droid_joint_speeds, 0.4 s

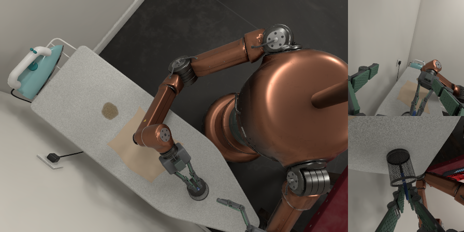R joints 67 11 -35 81 -82 82 128, 441 234 1006, -43 74 -51, -87 -50 0, 11. L joints 15 42 58 137 -87 80 -7, 432 326 1184, 86 -51 -7, -52 -85 -7, 138. Torso joints 301. Camera 513 83 1990, -3 -12 -99, -99 13 1

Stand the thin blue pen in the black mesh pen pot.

[-0.01, 0.00, 0.00, 0.00, 0.00, 0.00, -0.01, 1.00, 0.00, 0.00, 0.00, 0.00, 0.00, 0.00, 0.00, 0.00, 0.000]
